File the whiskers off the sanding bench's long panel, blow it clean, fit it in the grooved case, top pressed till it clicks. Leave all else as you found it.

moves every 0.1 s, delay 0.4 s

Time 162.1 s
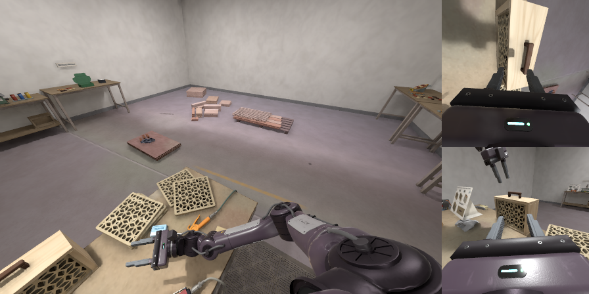C535 R421652302402495483483491598050e555615310 L348631274466591523422459547050e377557185

hold
L501501500
hold
hold
hold
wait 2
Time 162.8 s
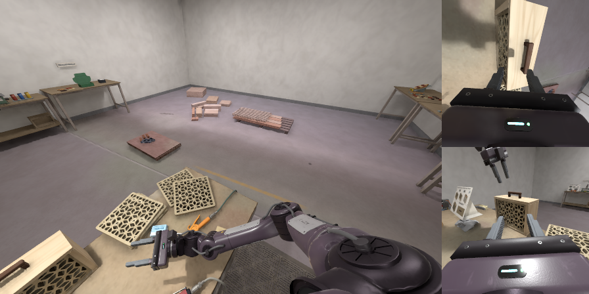C535 R421652302402495483484491598050e555615309 L348631274466591523422459548050e377557185

hold
hold
hold
hold
hold
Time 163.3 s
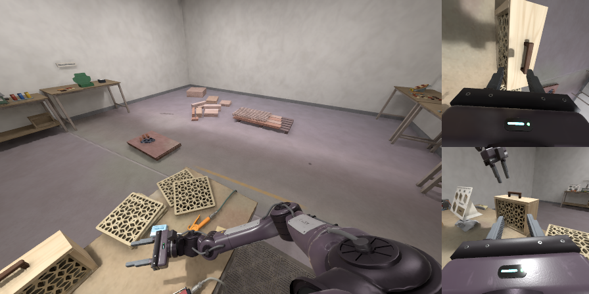C535 R421652302402495483484491598050e555615309 L348631274466591523422459548050e377557185

hold
hold
